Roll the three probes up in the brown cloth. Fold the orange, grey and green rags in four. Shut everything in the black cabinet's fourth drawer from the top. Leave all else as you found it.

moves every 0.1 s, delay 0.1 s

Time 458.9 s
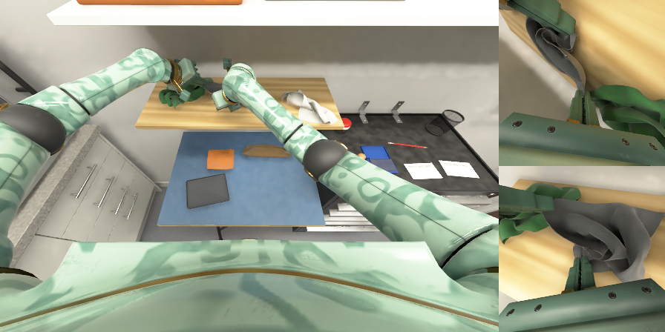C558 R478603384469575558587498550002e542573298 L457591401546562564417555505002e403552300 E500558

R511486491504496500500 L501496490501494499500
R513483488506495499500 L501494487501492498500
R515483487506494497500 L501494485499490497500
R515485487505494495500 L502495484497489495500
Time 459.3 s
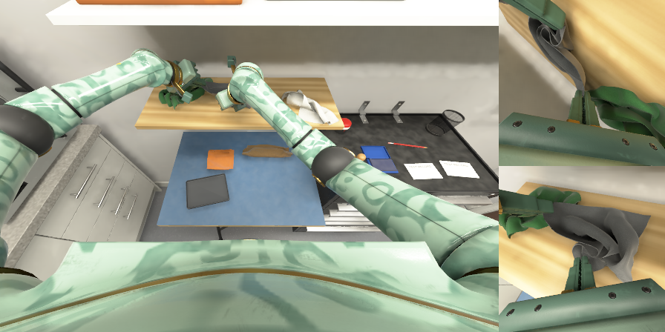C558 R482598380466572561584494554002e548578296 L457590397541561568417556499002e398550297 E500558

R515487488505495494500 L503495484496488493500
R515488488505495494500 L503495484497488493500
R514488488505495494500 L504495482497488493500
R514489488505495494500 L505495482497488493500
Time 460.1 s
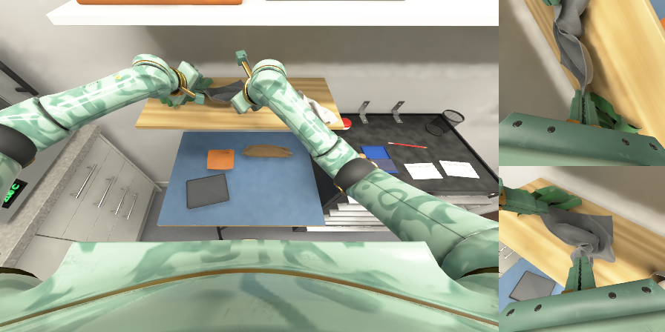C558 R494588370468568566572472563002e563583293 L459585383527561574435569467002e392553292 E500558

R515492486503496493500 L505495480497489492500
R515493486503497493500 L507494480496490491500
R515493485503497493500 L507495480496490491500
R515493485503496494500 L507495480497490491500
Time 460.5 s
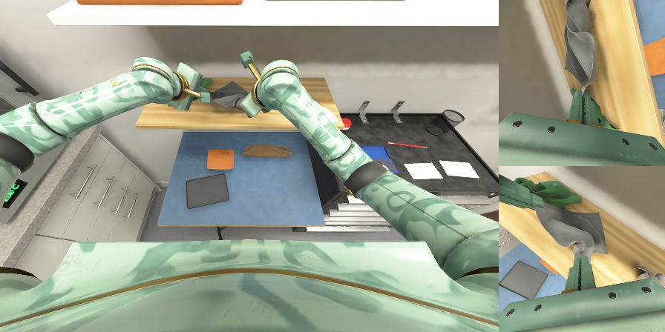C558 R501585364470567568565462566002e569584292 L462583375523562575450574455002e391554291 E500558

R515493485503496494500 L507494479497490491500
R516493485503497493500 L507494478496490491500
R515494484503497493500 L508495478496490491500
R515494484503496493500 L509495478496490491500
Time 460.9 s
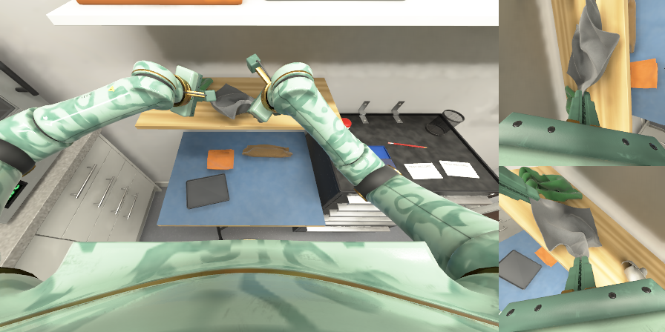C558 R507582357473566570558453567002e575585290 L465581366520562576468577445002e391556290 E500558

R515494484503495493500 L510494478496490491500
R515493484502495493500 L510494477496491491500
R515494483502495493500 L511495476496492491500
R515494483502495493500 L512495476495493492500
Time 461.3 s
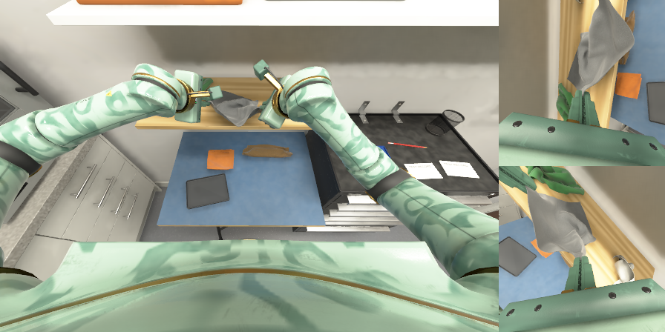C558 R513579350475566571548445568002e581585288 L468579356518564575487577438002e392557291 E500558

R515494482502494492500 L513495476495493492500
R516495482502494492500 L515494475495492492500
R515495483502494492500 L515494475495492492500
R515495483502495493500 L515494476496493492500
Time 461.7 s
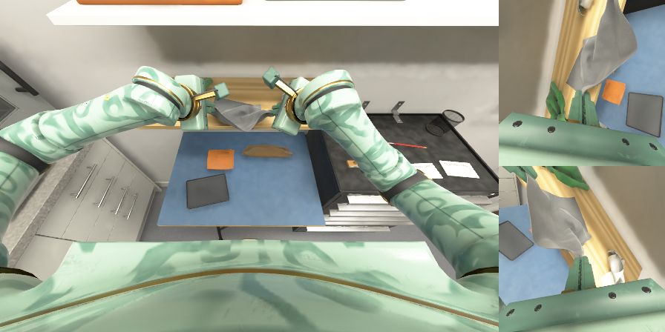C558 R520577343476566571536438570002e588583286 L474577346518566573504573432002e395558293 E500558

R512496485501496494500 L512496480497494493500
R508497489501497496500 L510497485497496495500
R504498495501498498500 L505498492498498497500
R501499498500499499500
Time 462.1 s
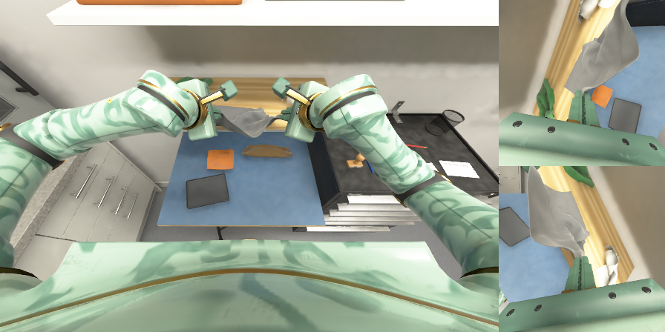C558 R525575337477566571526434570002e594582285 L479575337519568571517569429002e400558296 E500558

hold
R499500500 L500500500
hold
hold
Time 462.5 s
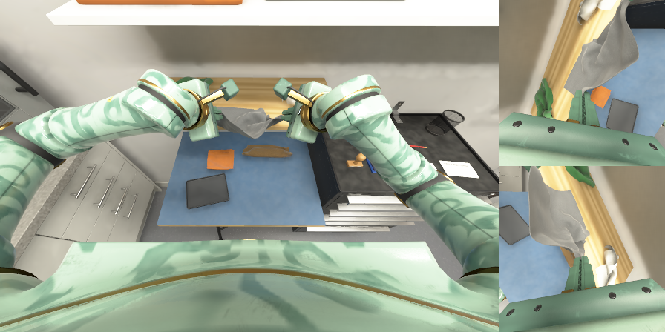C558 R525575336477567571525434571002e594581285 L479575337519568570518568429002e400558296 E500558

hold
R501499496498498500500 L499499496498501500500
R501499492495497499500 L498499492495502501500
R503498488493495499500 L497499488492503501500
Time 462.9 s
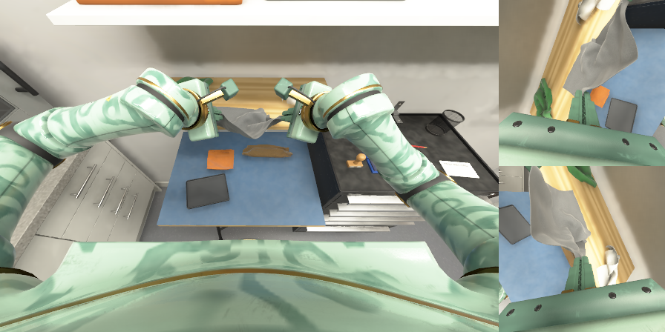C558 R525575335476568569523435572002e595581285 L479574336520570569517567427002e400558296 E500558

R504498485491494499500 L496499485490505501500
R504498484489493499500 L496499483489506501500
R504499484489493499500 L496499483489505501500
R503499483489492499500 L496499483488505501500
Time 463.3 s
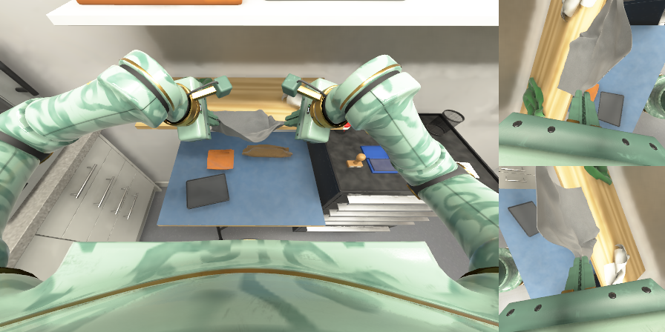C558 R526574329471577557516445582002e598576287 L478574330523579557511556418002e397554296 E500558

R504498483489492499500 L496498483488505501500
R504497483488493499500 L496498483489505501500
R504498484489493499500 L496499484489505501500
R503498487491494499500 L496499487491505501500
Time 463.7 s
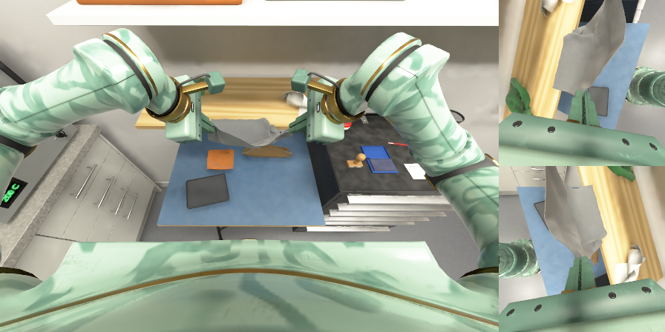C558 R528574322467585541506459591002e603569288 L476574322525587542504542409002e394549295 E500558

R502498490494496499500 L497499490493503501500
R501499495497498499500 L499499494
R501500498 L500499498499501500500
R500500499499500500500
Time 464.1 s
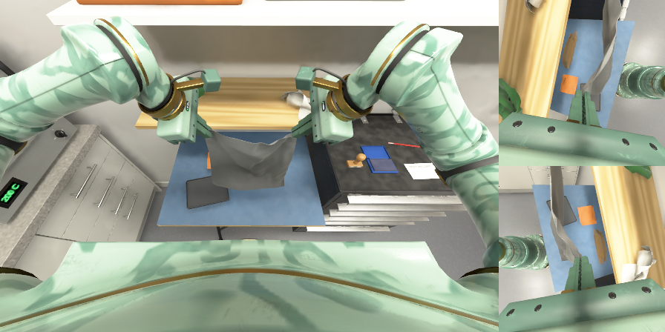C558 R529573319466588533501466594002e606565288 L475573319526591533500535406002e393546295 E500558

hold
hold
hold
B499498500
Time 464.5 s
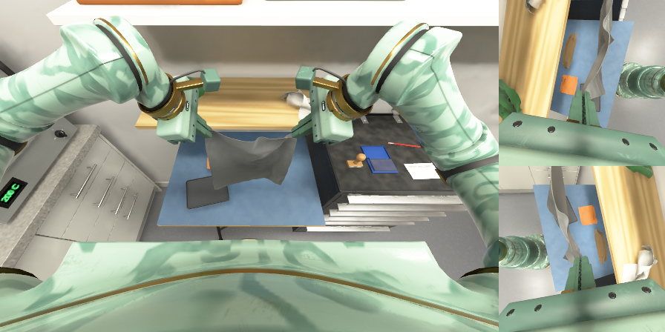C558 R529573319466588532501466594002e606565288 L475573319526591533499535406002e393547295 E500558

B495491500
B490482500
R504499498 B487476500
B487476499
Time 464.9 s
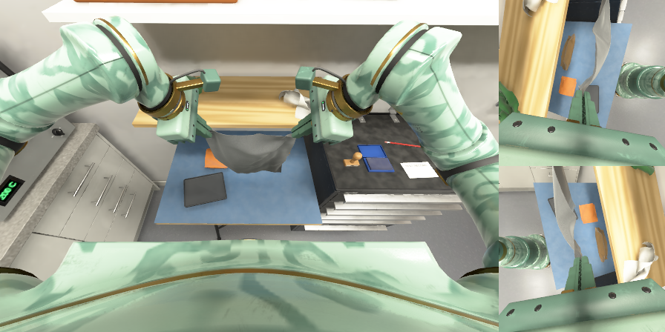C558 R529573319466589532501466594002e605565289 L475574319526591533499534406002e392547295 E500558

B490481499
B495490500
hold
hold
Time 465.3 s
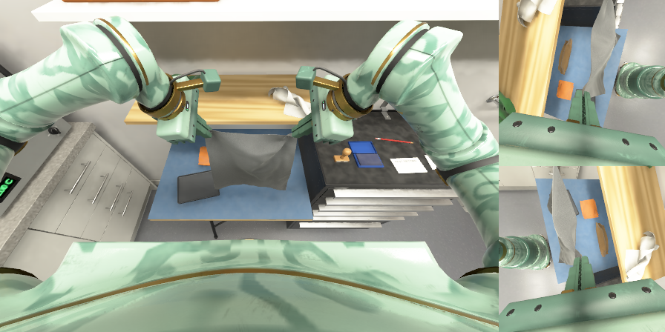C558 R529573319466588532501466594002e605565289 L475573319526591533499535406002e392547295 E500558

hold
L502499498
hold
hold
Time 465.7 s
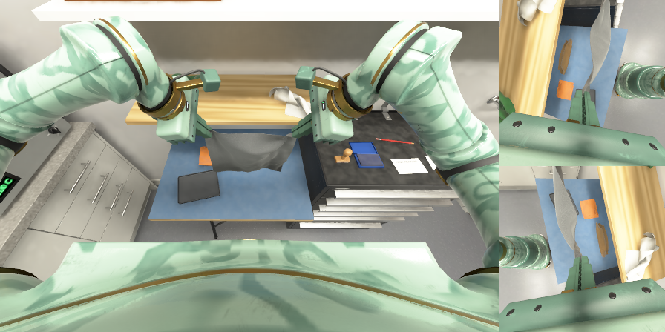C558 R529573319466588532501466594002e605565289 L475573319526591533499535406002e392547295 E500558

hold
hold
hold
hold
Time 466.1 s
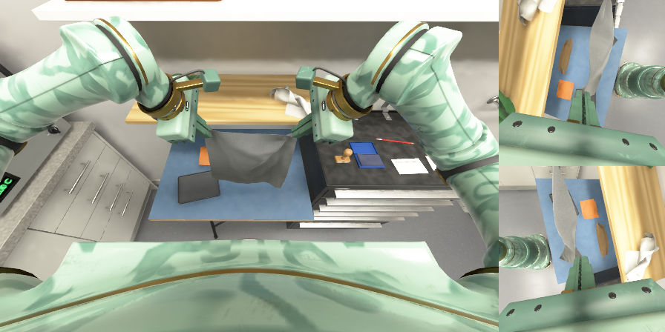C558 R529573319466588532501466594002e606565288 L475573319526591533499535406002e393547294 E500558

hold
hold
hold
hold
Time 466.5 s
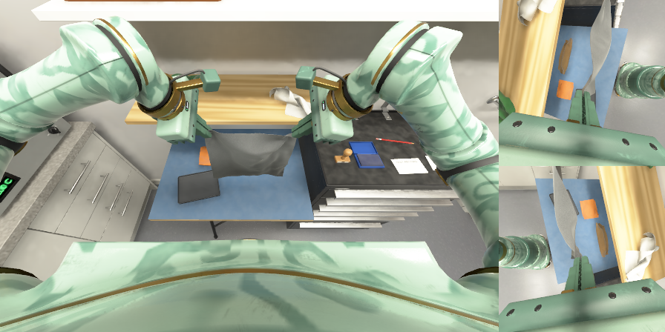C558 R529573319466588532501466594002e606565288 L475573319526591533499535406002e393547295 E500558

hold
hold
hold
hold
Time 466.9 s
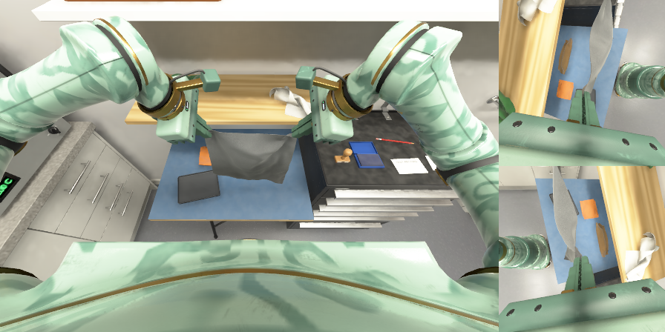C558 R529573319466588532501466594002e606565288 L475573319526591533499535406002e393547295 E500558

hold
hold
hold
hold
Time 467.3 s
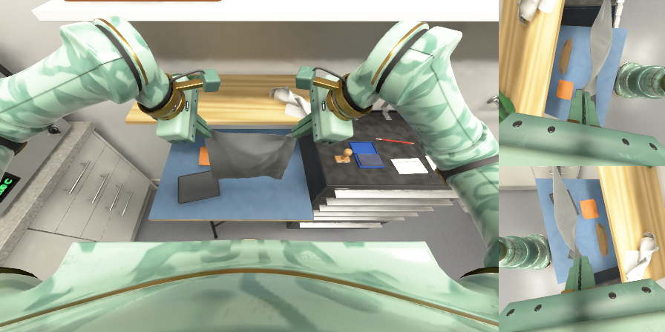C558 R529573319466588532501466594002e606565288 L475573319526591533499535406002e393547295 E500558

hold
hold
hold
hold
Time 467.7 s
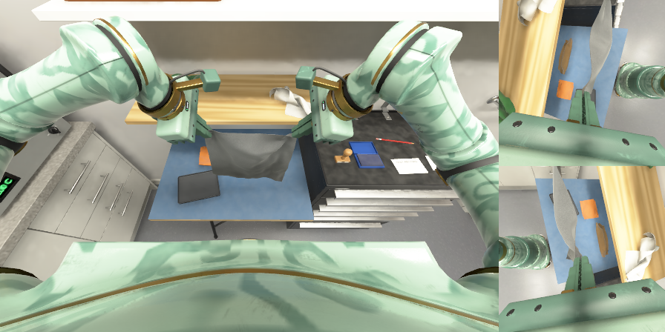C558 R529573319466588532501466594002e606565288 L475573319526591533499535406002e393547295 E500558

hold
hold
hold
hold
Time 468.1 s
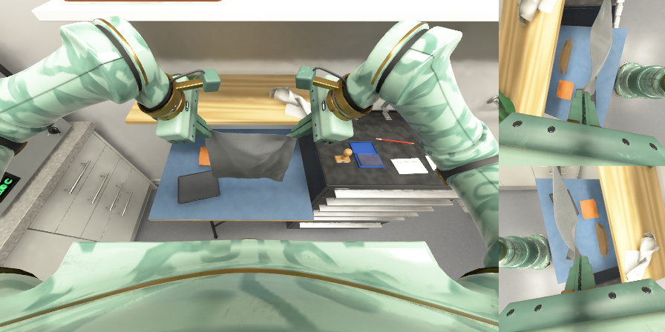C558 R529573319466588532501466594002e606565288 L475573319526591533499535406002e393547295 E500558

hold
hold
hold
hold
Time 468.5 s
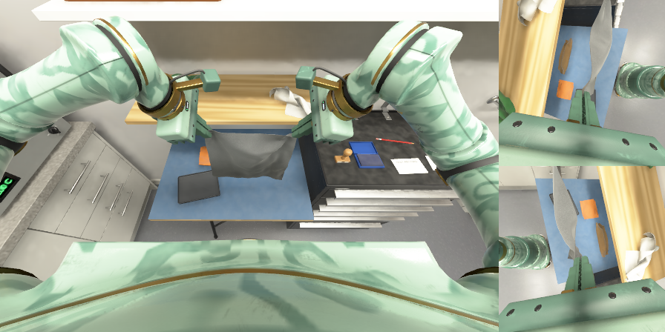C558 R529573319466588532501466594002e606565288 L475573319526591533499535406002e393547295 E500558

hold
hold
hold
hold
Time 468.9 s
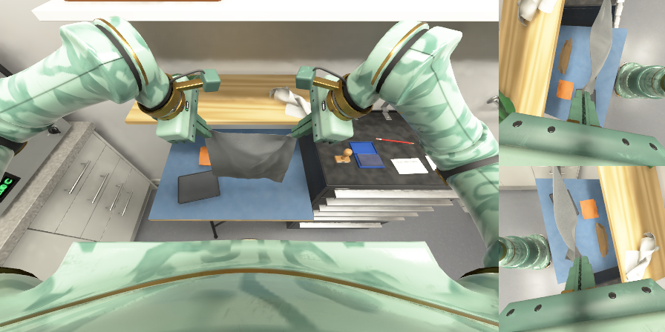C558 R529573319466588532501466594002e606565288 L475573319526591533499535406002e393547295 E500558

hold
hold
hold
hold
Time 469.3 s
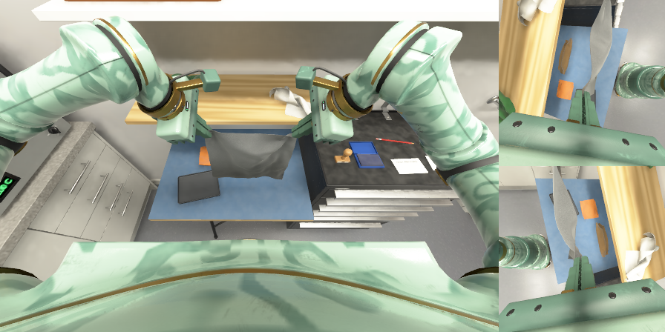C558 R529573319466588532501466594002e606565288 L475573319526591533499535406002e393547295 E500558

hold
hold
hold
hold
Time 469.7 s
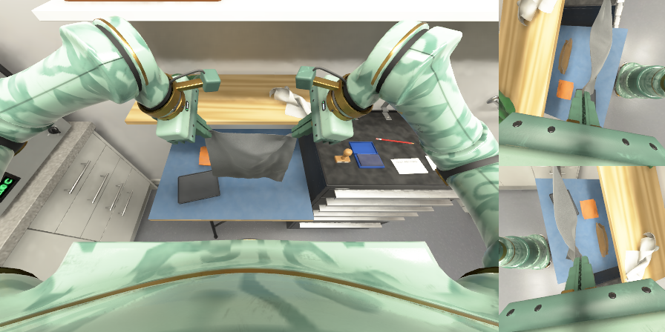C558 R529573319466588532501466594002e606565288 L475573319526591533499535406002e393547295 E500558

hold
hold
R500502499e503497500 L500501500
R500506500e509492500 L500506500e497498500
R500511500e512492501 L500512499e496498500
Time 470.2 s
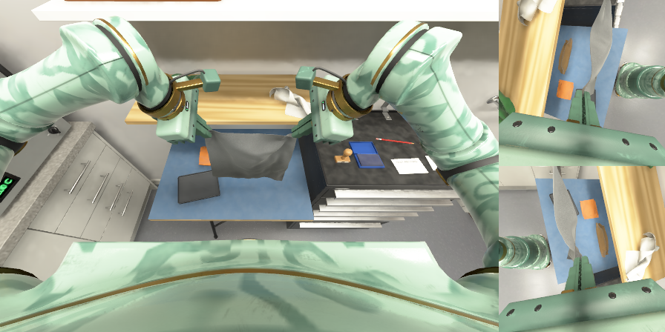C558 R529574319466588532501466594002e606564288 L475573319526591533499535406002e393547295 E500558

R500516500e512498501 L500517499e496504501
R500521499e510504501 L500521500e497511501
R500526500e509509500 L500525500e497515501
R501528500e507513499 L500528500e497518501
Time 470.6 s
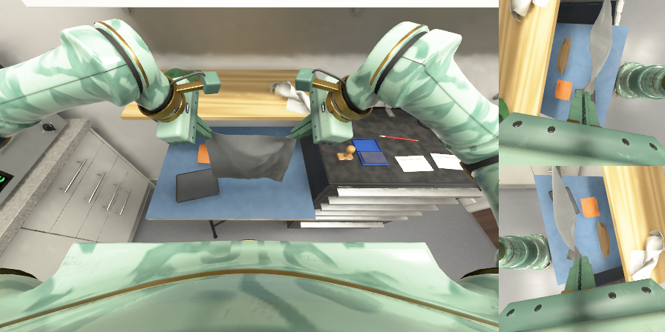C558 R529574318466588532501466594002e611556288 L475574319526591533500535406002e391542294 E500558

R500524500e505514500 L500525500e498517501
R500520499e504512502 L500520499e498515502
R500521499e503513502 L499520499e499516502
R500521499e503515502 L499521500e499517502
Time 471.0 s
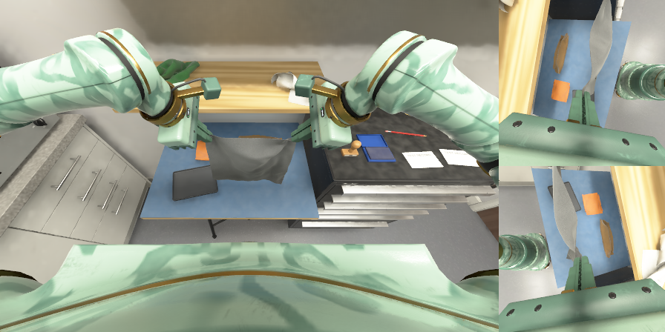C558 R529575317466588532501466594002e613553287 L475575317526591533499535406002e390540293 E500558

R500519500e502514503 L500519500e499516503
R500521500499500500500e503515503 L500521500e500517503
R501521500e502516503 L500521499e500518503
R500521500e502516503 L500521500e500517503
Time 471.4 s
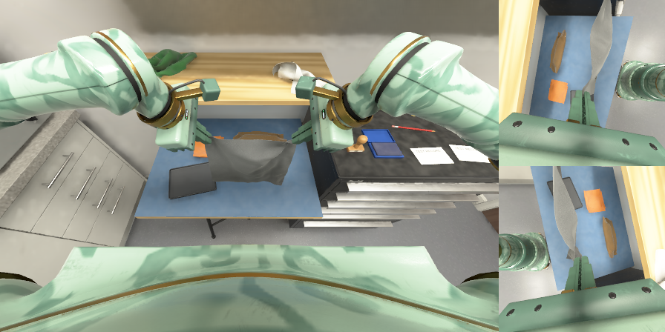C558 R529575316466589532501466594002e615550286 L475575316526591533499535406002e390538293 E500558

R500521499e502515503 L500521500e500517504
R500521499e502516503 L500521500e499518504
R500521499e502516504 L500521499499500500500e499517504
R500521500e502515504 L500520499e499516504
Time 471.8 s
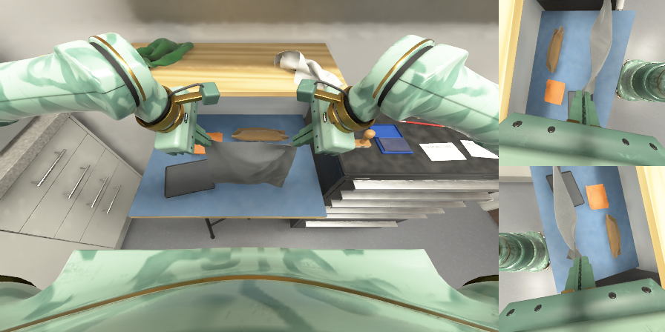C558 R529575313466589532501467594002e616547285 L475575314526591533499535406002e389536292 E500558

R500521500e502515504 L500521499e499517504
R500520499e502515504 L500520499e499516504
R500518499e502513504 L500518499e499514504
R500515499e502510505 L500515500e500511505
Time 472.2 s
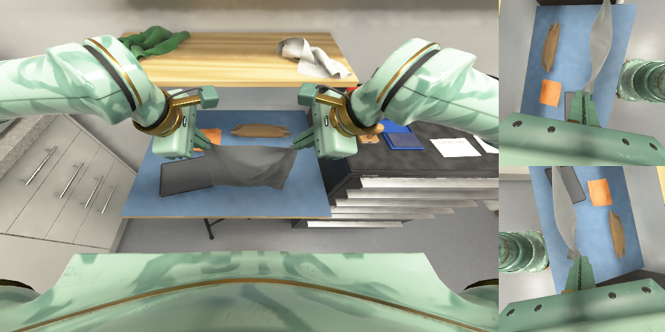C558 R529575311466589532501467594002e616545284 L475575311526591533499534406002e389534291 E500558

R500509499e502505504 L500510499e500507504
Re501500502 Le500501502
L500500499501500500500
L500500499
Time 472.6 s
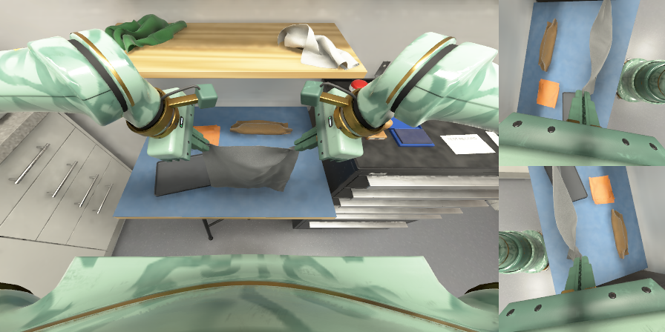C558 R529573308466589532501467594002e617540284 L475573309526591533500534406002e389530290 E500558

hold
hold
hold
hold
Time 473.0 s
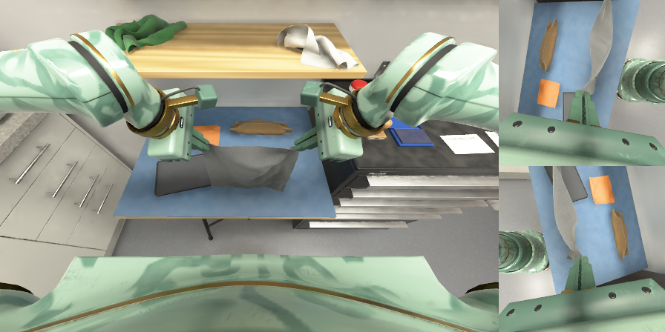C558 R529573309466589532501467594002e617541284 L475573309526591533500535406002e389530291 E500558

hold
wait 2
R502497505501500499500 L501497505
R503494511503500499500 L503494511501500500500
R504492519504500498500 L504492519503500500500
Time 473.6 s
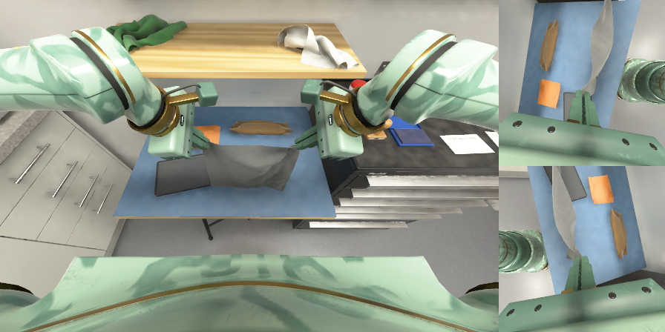C558 R529572310467588533501466594002e617540284 L475572310526591533500535406002e389530291 E500558

R506491525504501498500 L505491525504500500500
R506493528504501498500 L505493528504500500500
R505497527504500499500 L505497528503500500500
R505499528504500500500 L505499528503500500500
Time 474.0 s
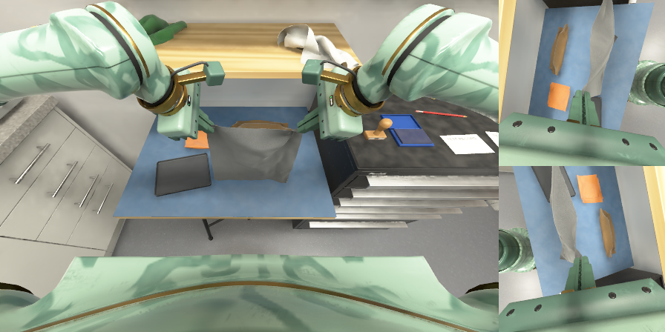C558 R532569321469587538500461592002e617539285 L477569321526589538499539408002e392530293 E500558

R504500528504500500500 L505499527504500500500
R503499523 L504500522504500499500
R502499516503501500500 L503500517
R501500508 L501499509
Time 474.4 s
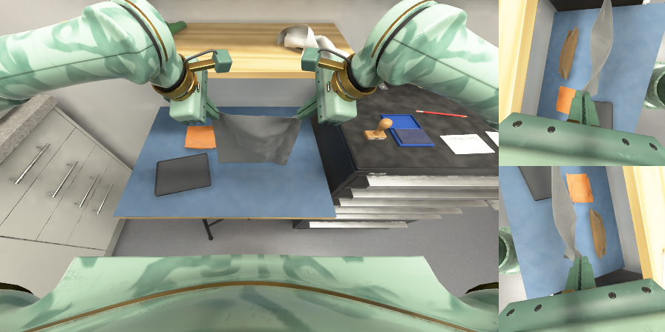C558 R533569331469586541500457590002e615541286 L479569331526587541500543410002e395532295 E500558

R501500502501500500500
hold
hold
hold
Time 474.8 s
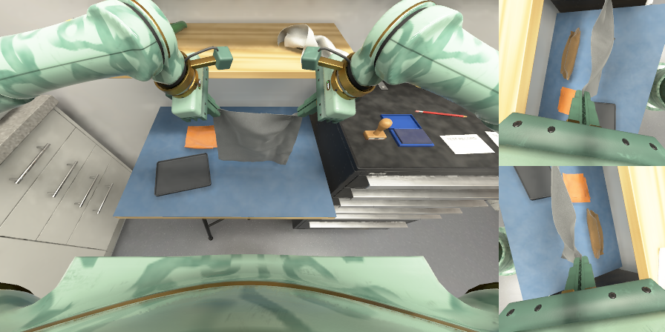C558 R534569333470585543500455590002e615542286 L479569333526587542500543410002e395533296 E500558

hold
L500500499
R500501498499500500500 L500501497
R499503495498500499500 L500503494499500500500
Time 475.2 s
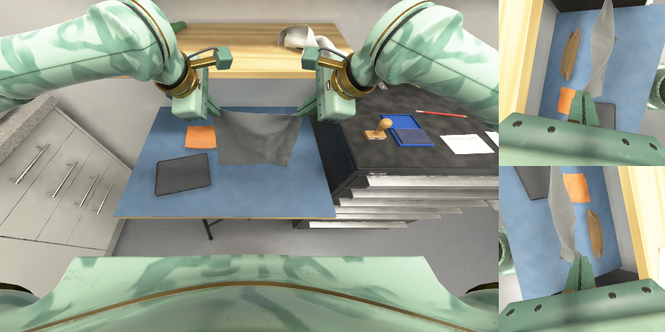C558 R534569333470585542500456590002e615542286 L479569333526587542500543410002e395533296 E500558

R499505490497500499500 L500506490497500500500
R499508485495500499500 L499509485495500501500
R500511483493501498500 L499510482494500501500
R500512483493501498500 L500511483494500500500
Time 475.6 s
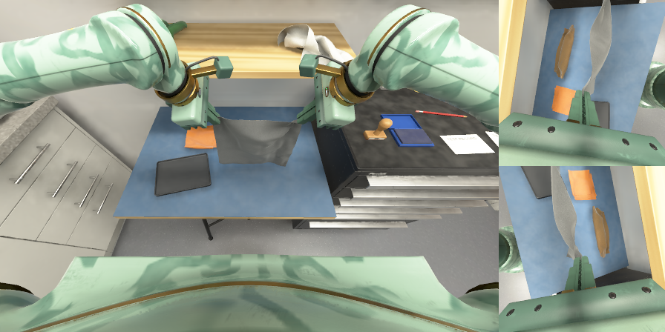C558 R533572328471588538500461592002e615542286 L479572328526589538500539408002e395533295 E500558

R500512483494500499500 L500512483494500500500
R500512483495500499500 L500512483495500500500
R500513483495500500500 L500513483495500500500
R500513484495500500500 L500513484495500500500
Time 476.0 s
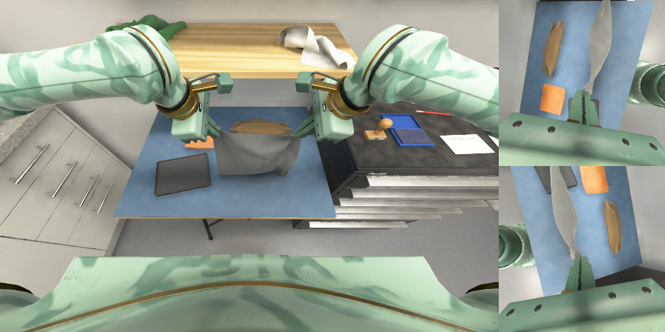C558 R533578321473591530500468595002e616542285 L479577321526592531500532405002e394534295 E500558

R500513484495500500500 L500514484495501500500
R500513484495500500500 L500514484495501500500
R500514484495500500500 L500513485495500500500
R500514484495500500500 L500513485495500500500
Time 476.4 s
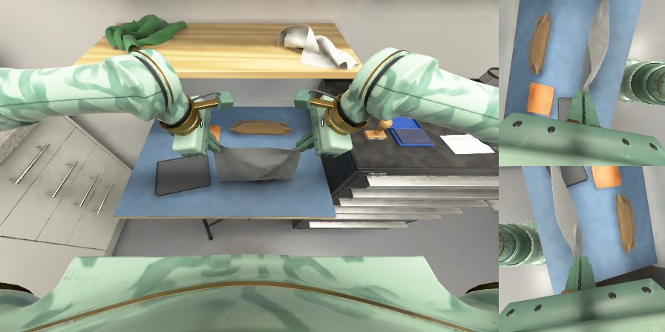C558 R533583314472593524500475597002e617544284 L479584314526594524499525403002e393537294 E500558

R500514485495500500500 L500514484496500500500
R500514485495500500500 L500514484496500500500
R500513484495500500500 L500513484495500500500
R500513483495500500500 L500513483494500500500
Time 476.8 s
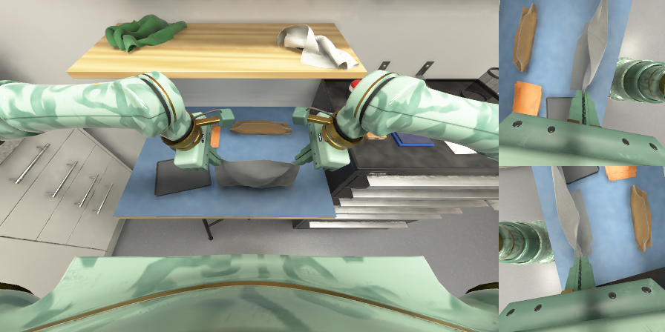C558 R533590308472595517501482598002e618547282 L479590308526595518499519402002e393540294 E500558

R500513482495500500500 L500514482494500500500
R500513482495500500500 L500513482495500500500
R500513482494500500500 L500513482495500500500
R500513482494499500500 L499513483495500500500
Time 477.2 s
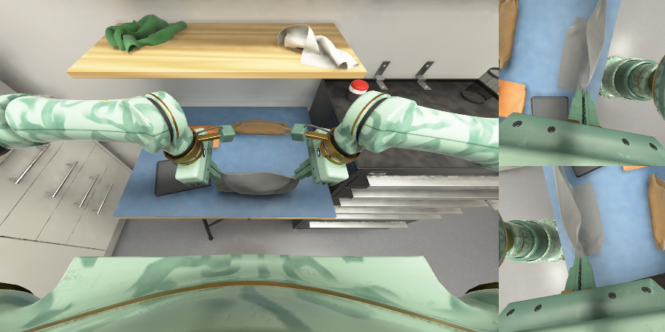C558 R533595301472596510501489599002e618550281 L479595301526596510499511401002e393543293 E500558

R501513483495499500500 L499513484495500500500
R500514486495500500500 L500514485495500500500
R500515488495501500500 L501514487495500500500
R500516491494500500500 L500516490494500500500
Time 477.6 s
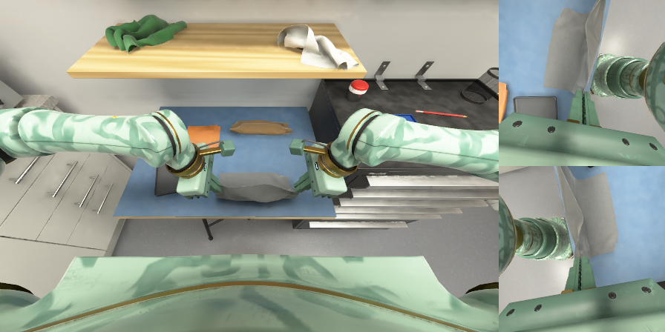C558 R533601294472596503500497600002e619553279 L479602294526597503499503400002e393547292 E500558

R500515493494500500500 L500515494494500500500
R500513495495500500500 L500513496495500500500
R500508497497500500500 L500509498497500500500
R500504499
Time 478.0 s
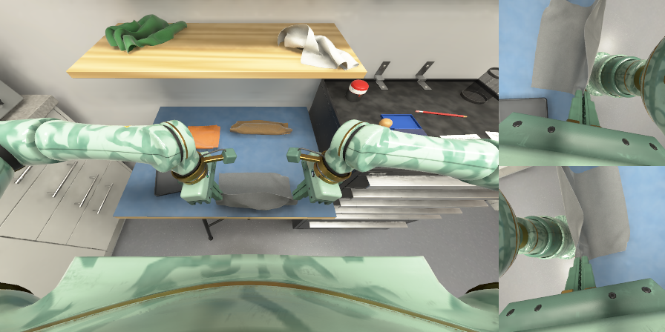C558 R533608292472596495500505600002e619556278 L479608292526597496499496400002e393551291 E500558

hold
hold
hold
hold
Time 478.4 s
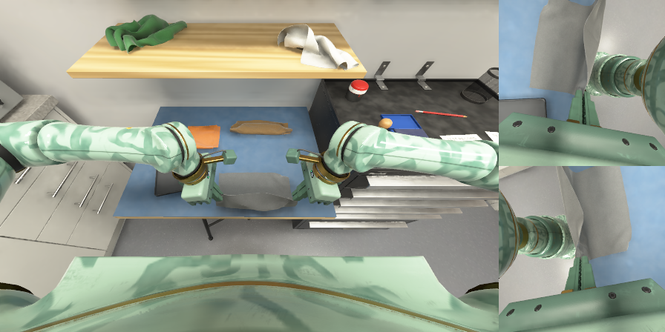C558 R533608292472596495500506600002e618557278 L479608292526596495499495400002e393552291 E500558

hold
R501499500 L499500499
R502499500 L498500499
R503499500 L498499499
R503500499 L498499500
R503500499 L497500500
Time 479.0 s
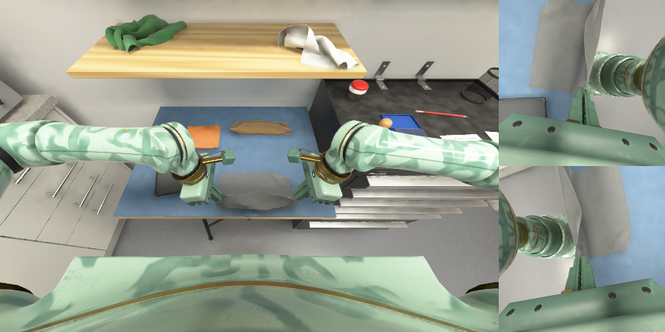C558 R534608292472596495500505600002e619556277 L478608292526596495499495400002e392552291 E500558

R503500500 L497500500
R503499500
R503499500 L498499499
R503500499 L498499499
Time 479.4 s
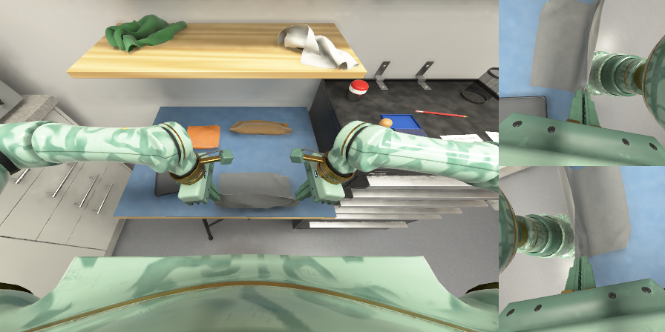C558 R535608292472596495500506600002e620556276 L477608292526596495499495400002e392552290 E500558

R503500499 L498500500
L498500500
hold
hold
